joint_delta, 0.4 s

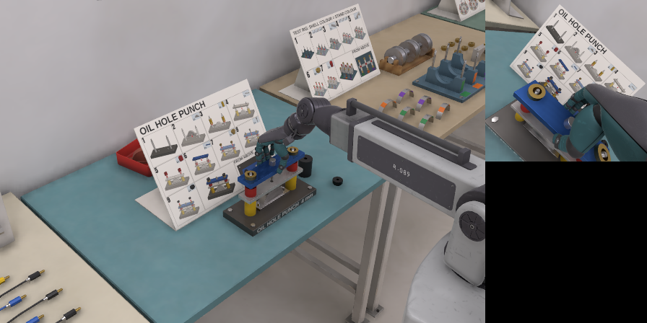R joints 17 84 52 16 -51 -25, 666 -126 966, 0 4 -100, 100 3 0, 44, tips 14 17 122, 22 78 123, 5 76 124, -13 74 120, -28 72 108. Torso joints 717. Base. Camera -89 909 1858, 52 -64 -57, -77 -64 0

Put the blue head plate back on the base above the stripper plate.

R499490502501510497485t505538485i498478496m500486497r500493499 B500500500
